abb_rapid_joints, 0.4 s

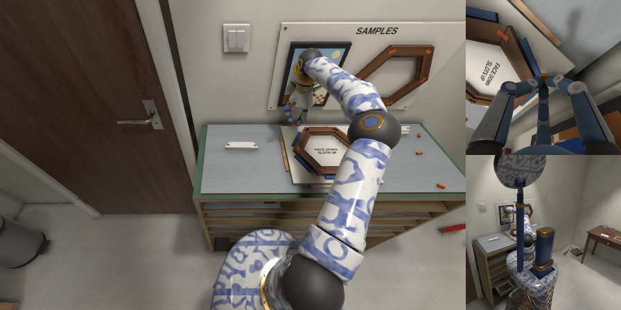R joints 37 62 66 60 -59 89 6, 637 -116 100, -3 -9 -100, 98 18 -4, 5, tips 0 -10 146, 10 6 146, -8 5 146. Torso joints 504. Base. Head 0 52. Camera 16 151 662, 62 0 -78, 0 -100 0
MoveAbsJ [36.6,61.8,66.4,59.7,-58.5,89.0,5.5], vmax, fine, tool0;
g_MoveTo 4.7;
Set_thumb [0.0,-9.6,146.3];
Set_index [9.9,6.1,146.4];
Set_middle [-8.2,5.1,145.9];
Set_torso [503.7];
Set_base [0.0,0.0,0.0];
Set_head [0.0,51.6];

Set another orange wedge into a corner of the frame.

MoveAbsJ [36.8,63.4,61.7,53.9,-60.0,88.5,9.3], vmax, fine, tool0;
g_MoveTo 0.0;
Set_thumb [0.0,-2.2,142.6];
Set_index [-1.1,-1.9,139.4];
Set_middle [0.1,0.1,140.9];
Set_base [0.0,0.1,0.0];
Set_head [-0.2,51.6];
